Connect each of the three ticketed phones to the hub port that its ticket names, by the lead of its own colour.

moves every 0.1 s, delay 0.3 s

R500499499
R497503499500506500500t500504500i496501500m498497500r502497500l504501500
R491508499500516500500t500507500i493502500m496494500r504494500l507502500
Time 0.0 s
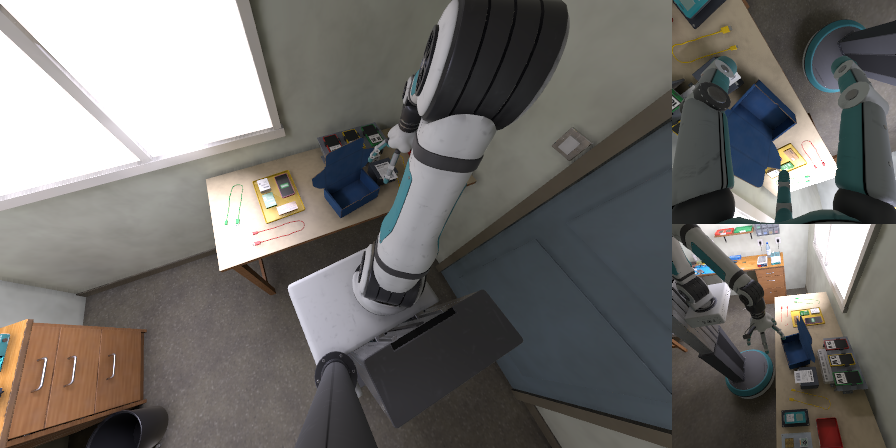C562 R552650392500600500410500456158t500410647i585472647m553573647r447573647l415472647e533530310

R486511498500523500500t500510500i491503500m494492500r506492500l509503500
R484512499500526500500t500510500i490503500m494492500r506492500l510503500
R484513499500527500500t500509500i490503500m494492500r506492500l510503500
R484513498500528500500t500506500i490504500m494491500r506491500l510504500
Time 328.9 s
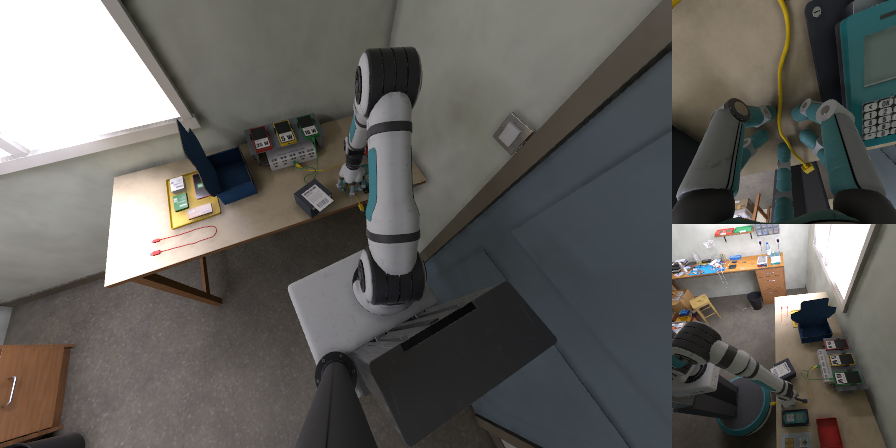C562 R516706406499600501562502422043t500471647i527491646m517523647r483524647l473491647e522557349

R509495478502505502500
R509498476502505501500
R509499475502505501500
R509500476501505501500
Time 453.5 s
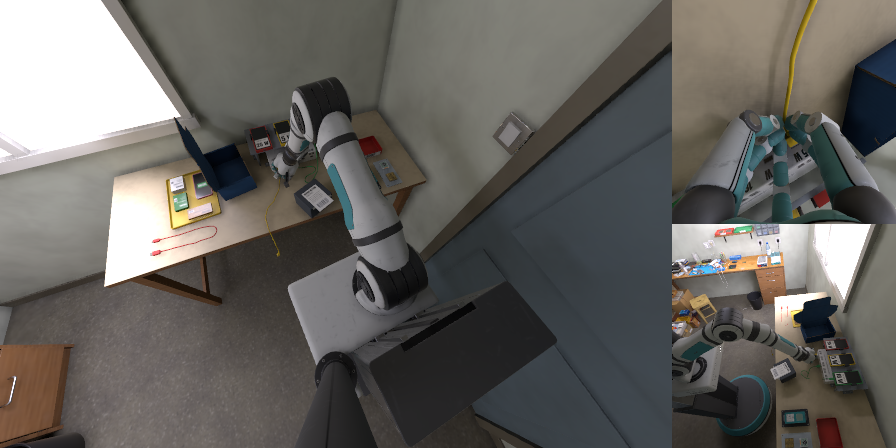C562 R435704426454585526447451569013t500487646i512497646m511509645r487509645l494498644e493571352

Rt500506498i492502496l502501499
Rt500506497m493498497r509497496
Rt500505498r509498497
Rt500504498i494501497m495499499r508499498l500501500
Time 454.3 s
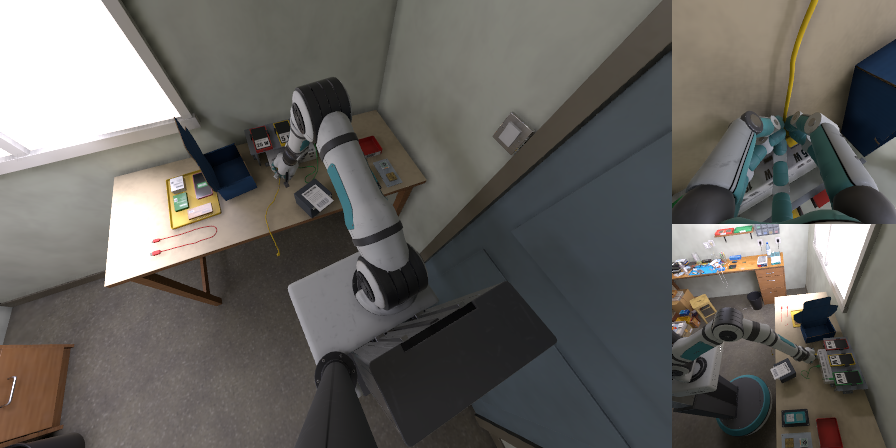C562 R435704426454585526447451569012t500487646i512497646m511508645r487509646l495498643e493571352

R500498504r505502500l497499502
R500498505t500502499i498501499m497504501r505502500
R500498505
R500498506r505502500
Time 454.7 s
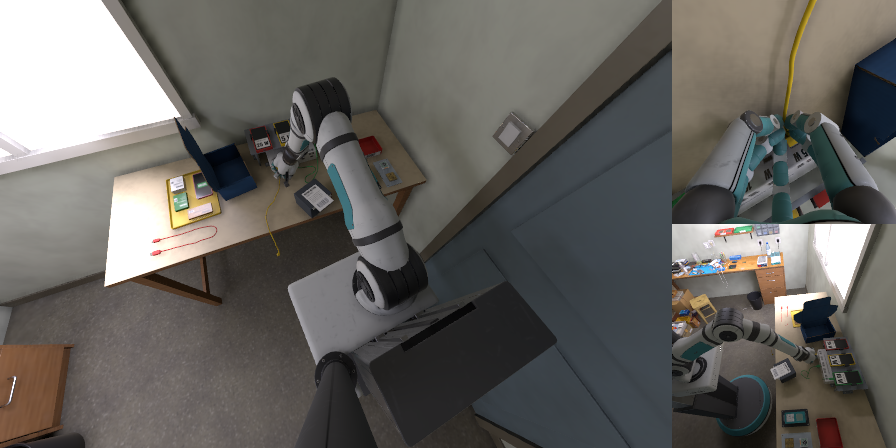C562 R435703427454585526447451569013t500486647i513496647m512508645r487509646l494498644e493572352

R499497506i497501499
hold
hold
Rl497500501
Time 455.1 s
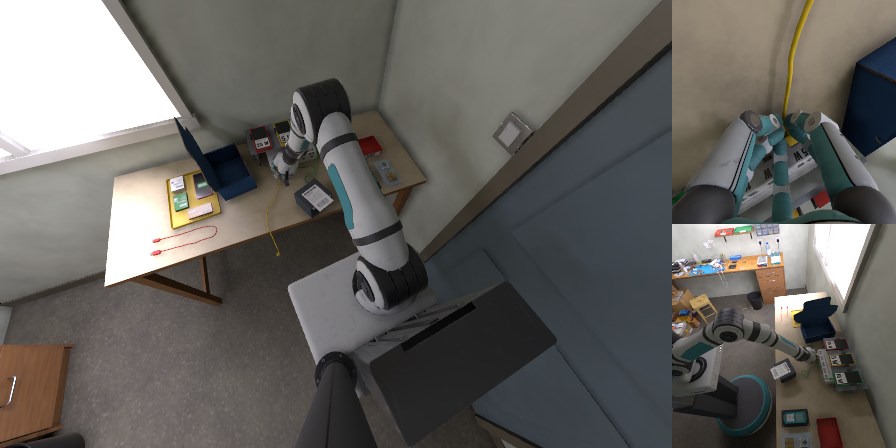C562 R435704428454585525447451569014t500485647i514495647m513506644r487509646l493497645e493572353

hold
hold
hold
hold
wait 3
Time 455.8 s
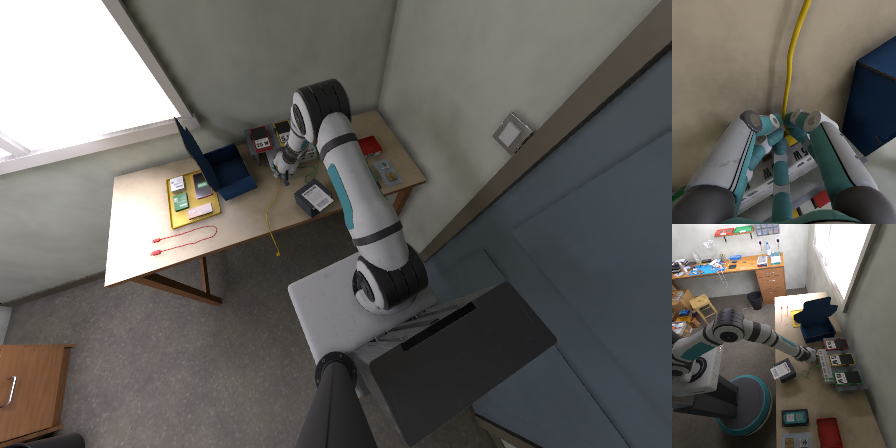C562 R434703428454585525447451569014t500485647i514494648m513506644r487510647l492497645e493572353

hold
R500497505r505502499
R499497506
R499497507
R499498507
R499498508
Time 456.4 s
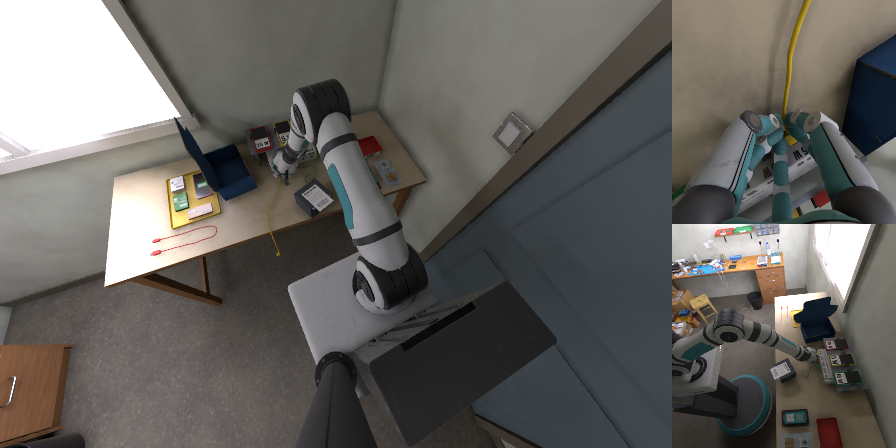C562 R434703428454585525447451569014t500485647i514494648m513505644r487510647l492497645e493573353

R498498508
R498498509
R498498510i496504498
hold
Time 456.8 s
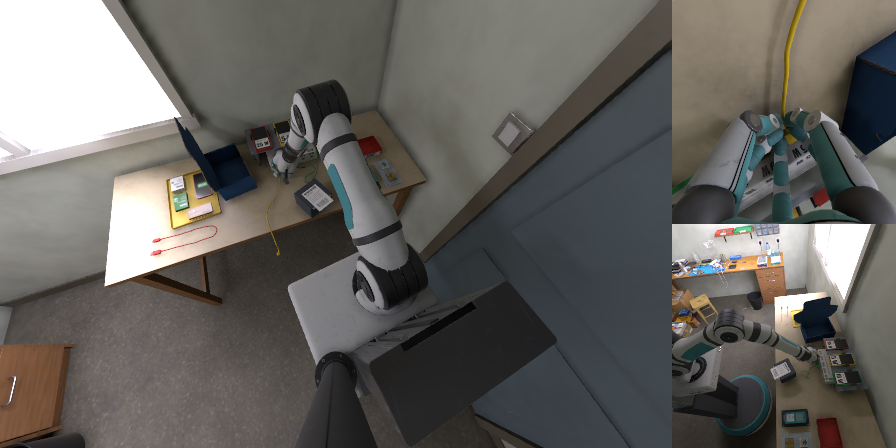C562 R434703429454585525447451569014t500485647i515492648m514504644r487509646l492497645e493573354

hold
hold
hold
hold
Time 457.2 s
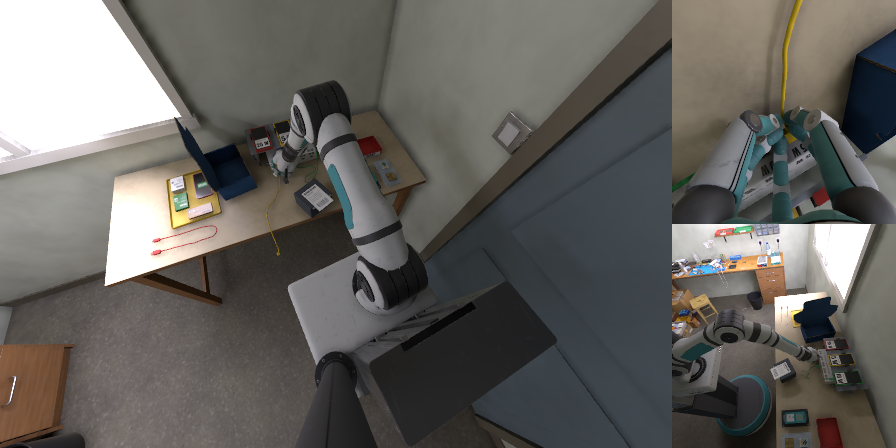C562 R434703430454585525447451569014t500485647i515491648m515503643r488508646l492496645e493573354

R498498510501502499500
R497498510502504498500
R496498511503505498500
R496498512503505499500
R496498513502505499500
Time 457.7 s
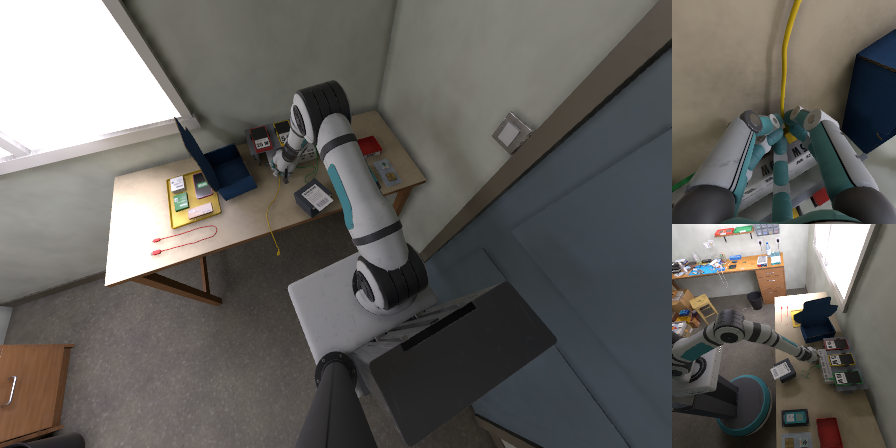C562 R434703430455586525447452570014t500485647i516491648m515502643r488508646l492496645e492573354

R496498514502505498500
R496499514503505498500
R496499515503505498500
R496499515503504499500
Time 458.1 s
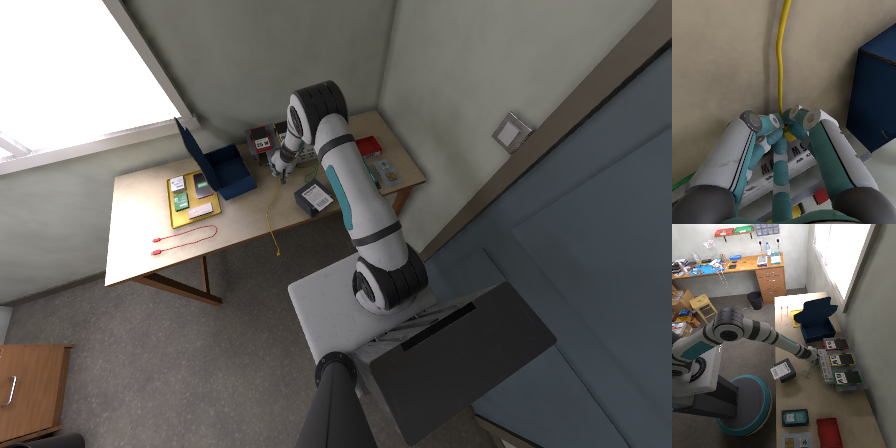C562 R433703431459586529451452573013t500485648i515489648m515500642r488507645l492495645e490573353

hold
R497499514
hold
hold
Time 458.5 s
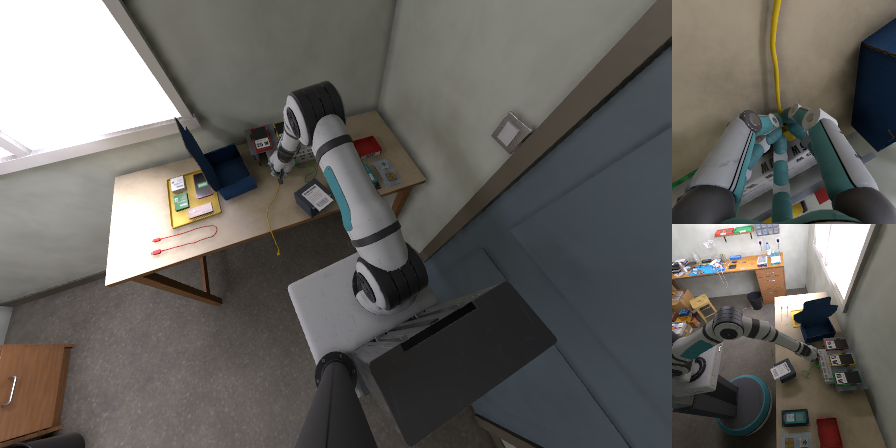C562 R433702431462587532453453574014t500484648i515487648m515498641r489507645l492494645e489573353

R499499509501502499500
R500499504501502498500i495508498m495512505r501504501
R501500499501503497500t500500499i499507498m497513505r500506501l495501501
R502500495501505496500t500493499i505505499m500517505r497509501l489498501
R502501492500506495500t500488499i509501498m503519504r496511500l485496501
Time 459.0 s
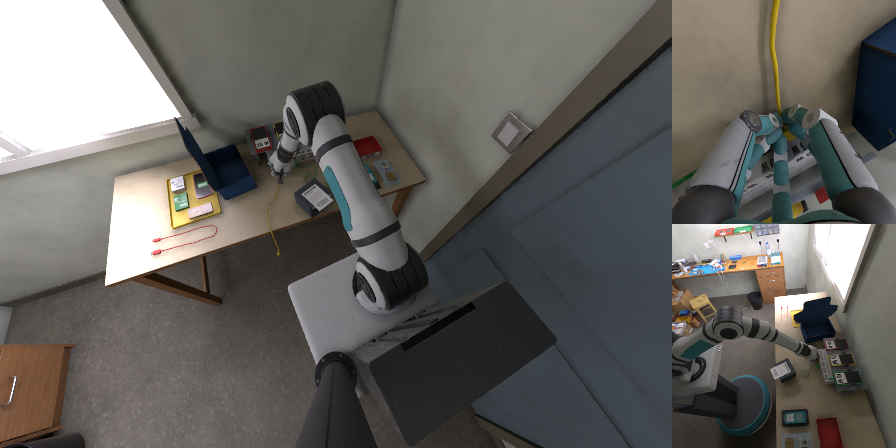C562 R433702431463587532453453575014t500484648i515488648m516499641r489508645l491495645e489572352

R501501491499506495500t500488500i510501499m503519504r496510500l487496501
R500500493498507495500m504518504
R499498494497508494500t500498500i504500500m502518504r499503500
R499498495497508493500i501500500m500508501
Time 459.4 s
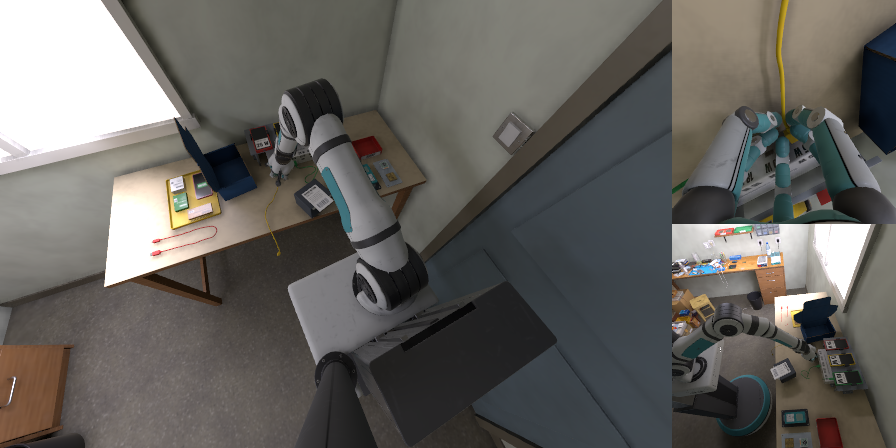C562 R434703427470589533455456577022t500479646i519492647m514507643r486516646l483494646e488570349

R499498496498507494500m499500500
R500499498497506495500m499496500r501499500
R500499501496504497500
R500499502497502498500
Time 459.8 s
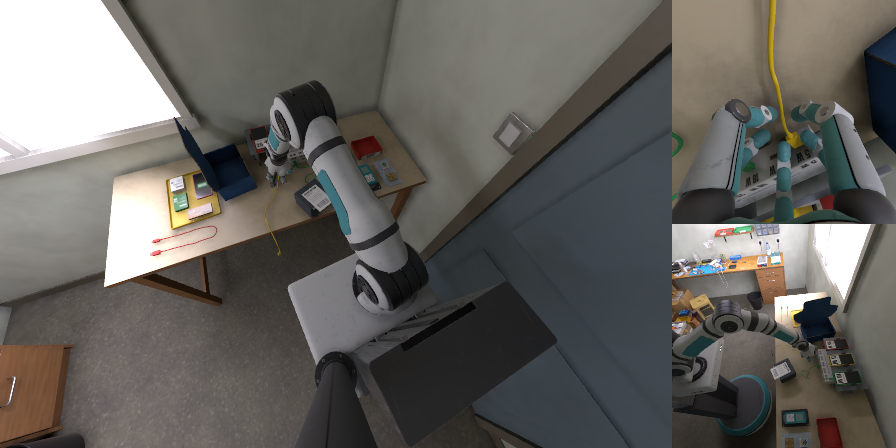C562 R434703424482593532460464584042t500473646i526492646m517526647r483522646l475492647e484571346

R500499503
R499499502
R500499501
Rr501501501
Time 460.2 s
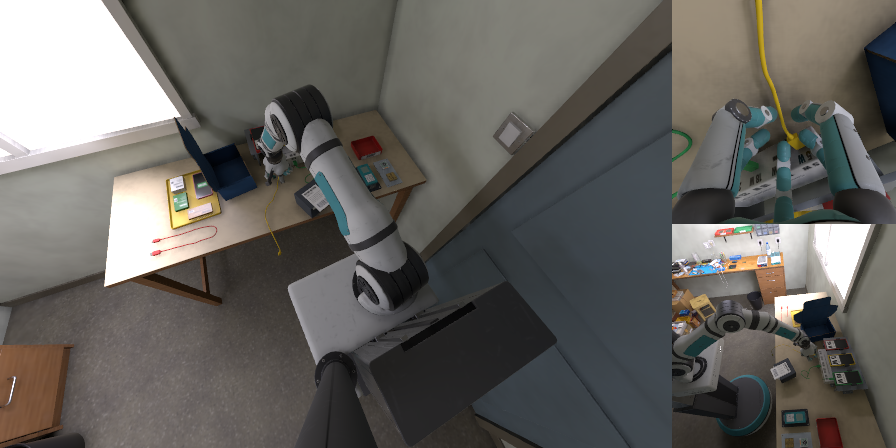C562 R433703425488595529463469588038t500473646i526492646m516523647r484521646l475492647e483573347

hold
hold
R501499500502500501500t500502500i498500500m499498500r501500500l502501500
R501500501504500502500t500505500i495501500m496495499l506502499
R500500502505500502500t500508500i492502500m495492499l509503499
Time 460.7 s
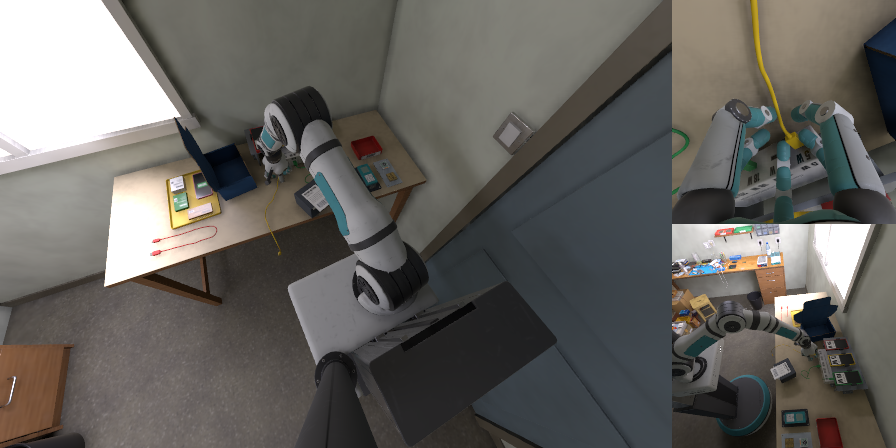C562 R433703426488595529463469588038t500473646i526492646m516522647r484522647l475492647e483573347

R500499503506500503500t500510500i490503500m497495500l510503500
R500498503506500503500t500501499i498501499m498498499r504496498l502501499
R500498503505500502500t500505497i493503496m493493496r509490496l507502496
R500498502504500502500t500509495i488504493m489488493r513485493l512504493
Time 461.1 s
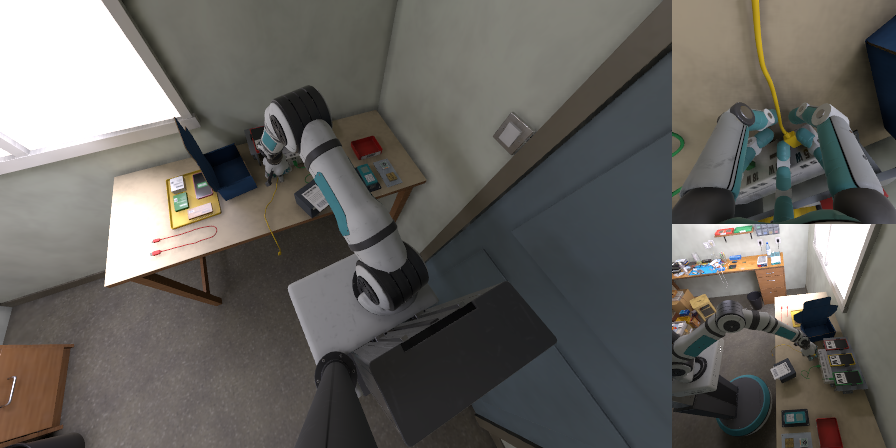C562 R432703427485592535464462585030t500480647i519493647m514517647r483521647l482494646e483572346

R500499502504500502500t500512495i486504493m488487492r513485492l513504493
Ri490503495
R501498500t500507497i494502497l506502497
Rm488492493
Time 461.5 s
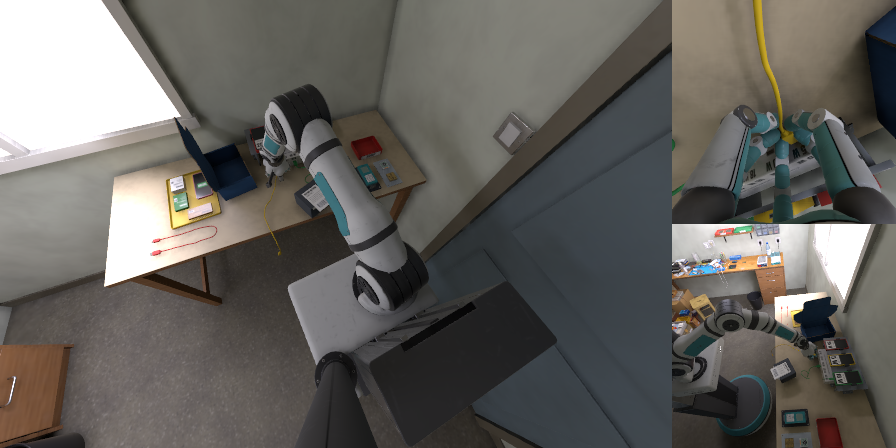C562 R432703428483589541465455582019t500485644i510497642m514511645r486513646l491497642e483571346

hold
hold
hold
Rm488491493
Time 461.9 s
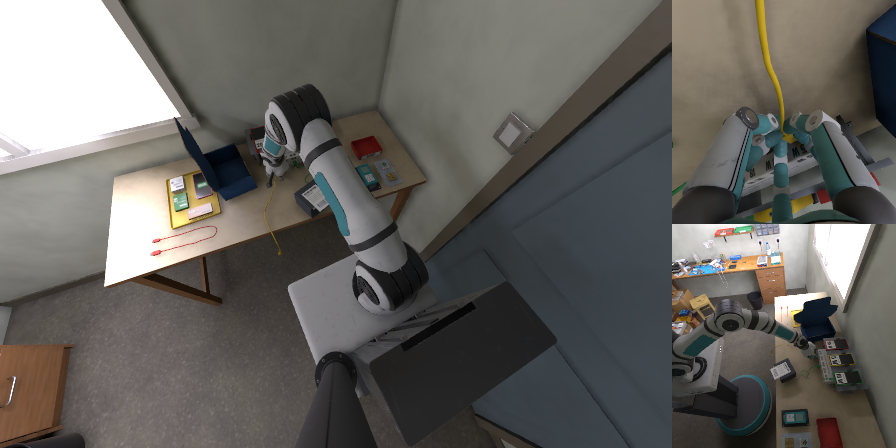C562 R432703428482589542465455582018t500485645i509497642m514511645r486511645l492497642e483571346

hold
hold
R500499502t500511494i489504493m485487489r515488489l511504493
R499499504501500501500t500512493i488504492m484486487r516486488l512504492
R499499506l512505492
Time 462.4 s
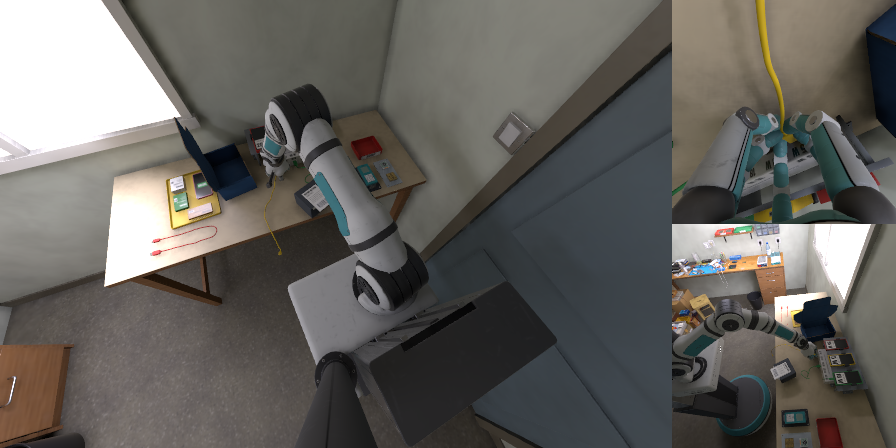C562 R432703428482589542465455582018t500485645i509497642m514511646r486511645l492497642e483571346

R498499508t500512493
R497499509501500501500i488505492
R496498510502500501500
R496498511
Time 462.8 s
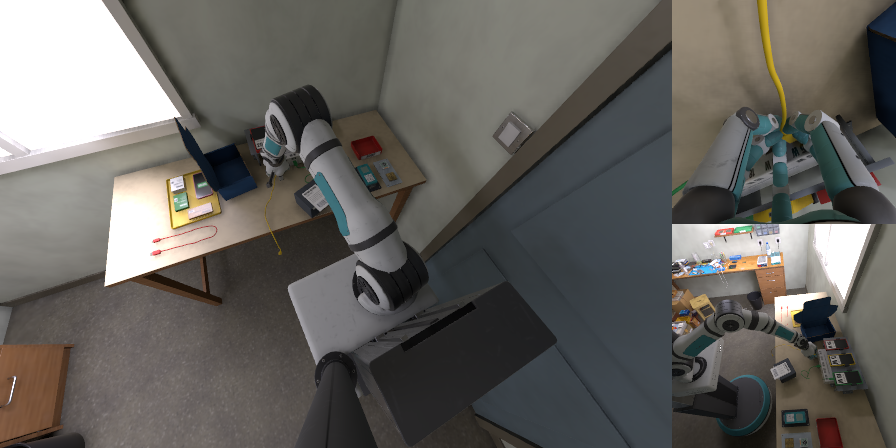C562 R432703430482589542466454582015t500486644i509495642m514508644r486508644l492495642e483572347

R495499512
R495499514502500501500
R494499515m484491490
R493499517
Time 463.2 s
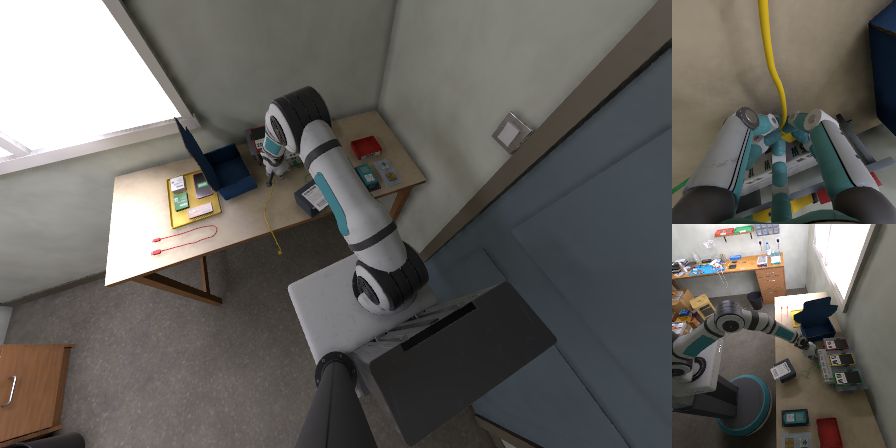C562 R431703431482589543465454582014t500485645i509493642m514506643r486506643l493493642e482573348

R493499518502500502500
R493499518
hold
Rr515494491
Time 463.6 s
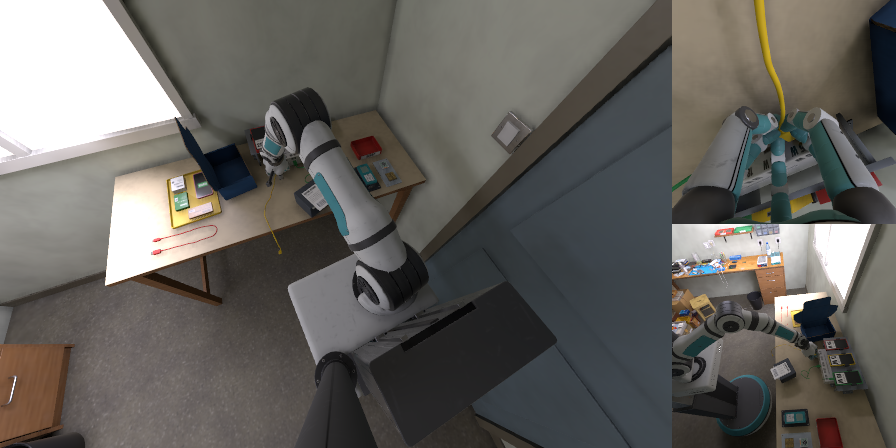C562 R431703432483589543465454582014t500484645i509491641m514504643r486504643l493491641e482574349

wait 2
R493499518
R492499520
hold
R492499521
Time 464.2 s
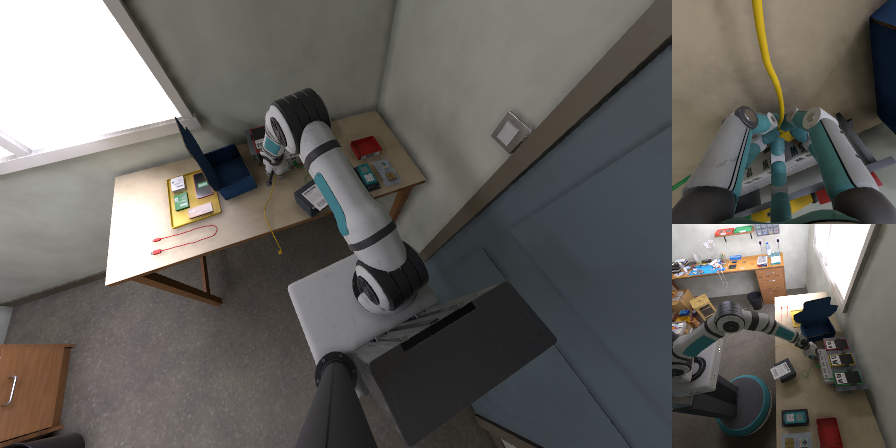C562 R431703432483589543466454582014t500483645i509490641m514503642r487504642l493490641e482574349

hold
R493499519
R495498512
R498498505501500501500
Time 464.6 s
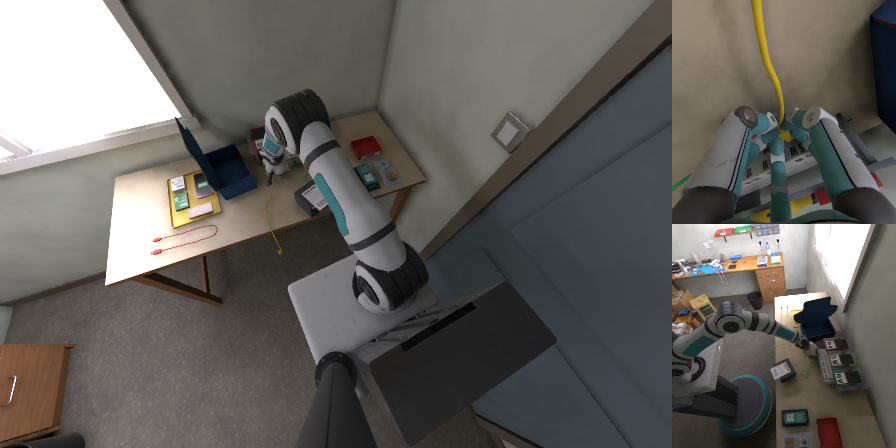C562 R430703433483589543466454582014t500483645i509489641m514502642r487503642l493489641e481575350

R500498500
R502497496500499500500
R503498494
R503498493499500500500
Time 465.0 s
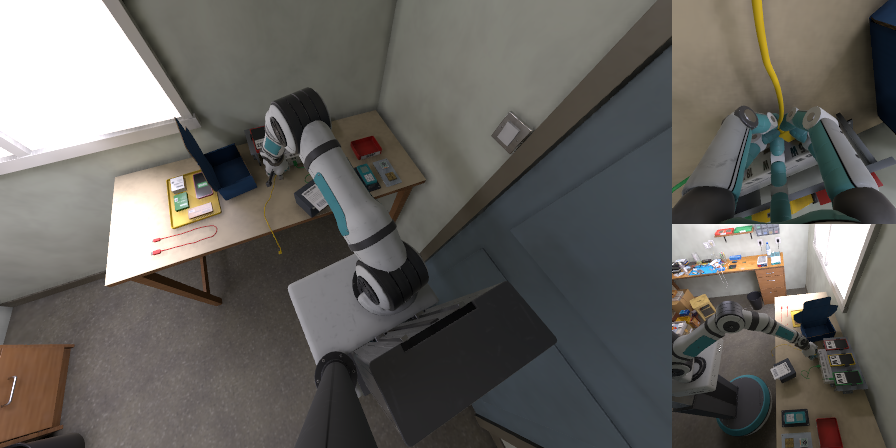C562 R431703431483589543466454582014t500484645i509491642m514504643r487504642l493491641e482573347

hold
Rl512506492
Rm483488488r516489489
hold
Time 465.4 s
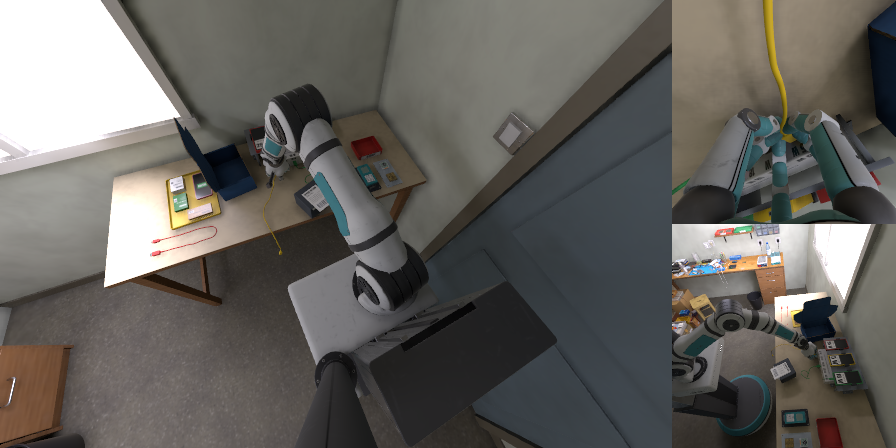C562 R432703428482589543466454582013t500488643i508496641m514508644r486507644l492496641e483571345

hold
R502499497500502500500t500506496i491504494m487489490r512490491l509504494
R501500499500504500500t500496500i503500500m495499497r504500497l497500500
Rt500484502i517495504m504511501r496512501l483495504
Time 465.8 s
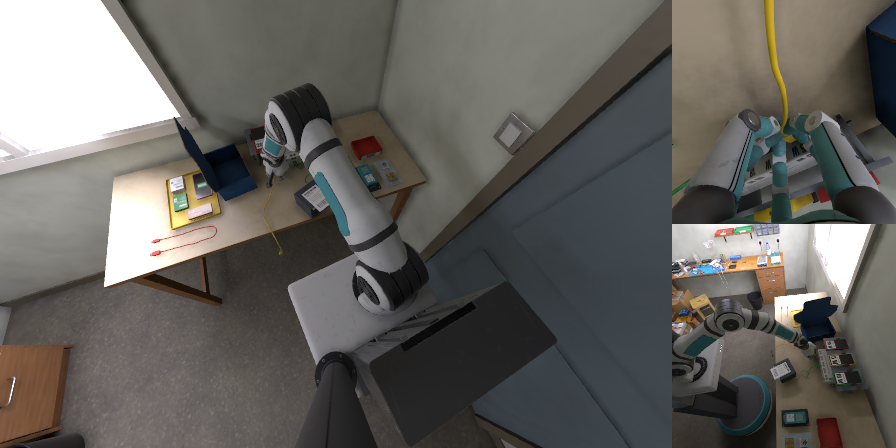C562 R432703428482589542466454582013t500489643i508497641m513508644r486508644l492496642e483571345

R502500497t500480503i522494505m507516502r493516503l478494505
R502499497499500500500t500481503i520494505m507517503r493517504l479494505
R502498497498500499500t500492501i511497502m503513501r497513502l489497502
R503498498497500499500i504499501m500507501r499508501
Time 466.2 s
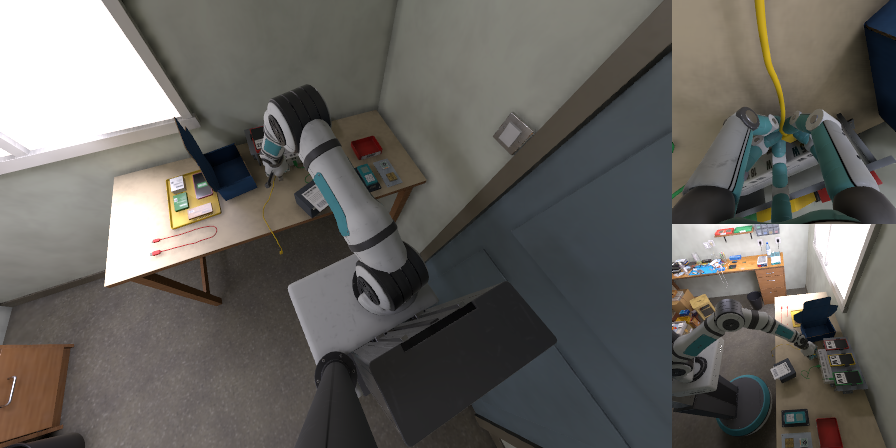C562 R432703428484589543468454583024t500480645i516494643m515512644r484512644l485494643e482571345

R503498498496500499500r501507501
R503497499495500498500m498503501
R502496498494500498500r500505501
R502494498493500497500r500504501
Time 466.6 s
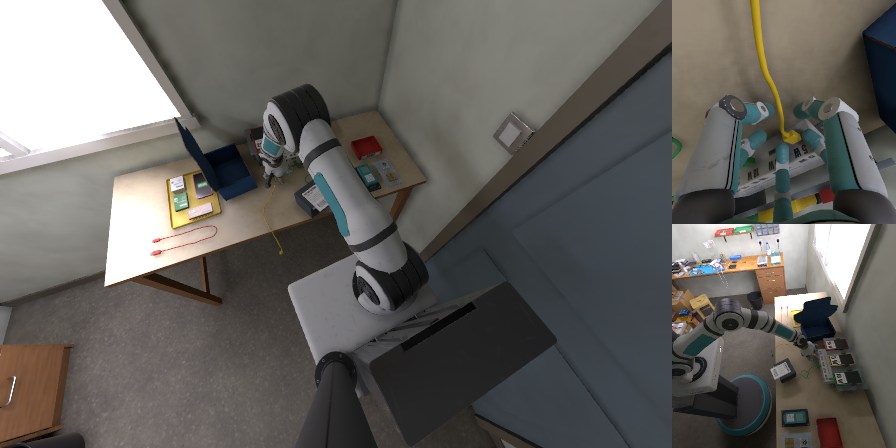C562 R432703427485590540468457584049t500467646i531490647m520526646r481524646l470490646e483571345

R503491497491500497500m498501500
R503487495488500496500m499499500r500501500
R504483492486500495500m500498499r500498499
R503478492486500494500r500497499
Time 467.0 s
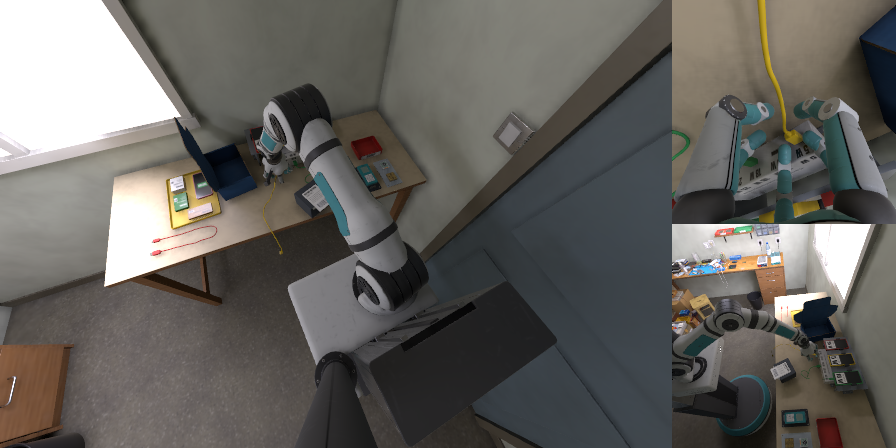C562 R433701426488594532466466588051t500467646i531490647m519528647r481529647l470490646e483571346

R503475494486500495500m501498500
R503475495487500496500r500498500
R503478497490500496500
R502486498
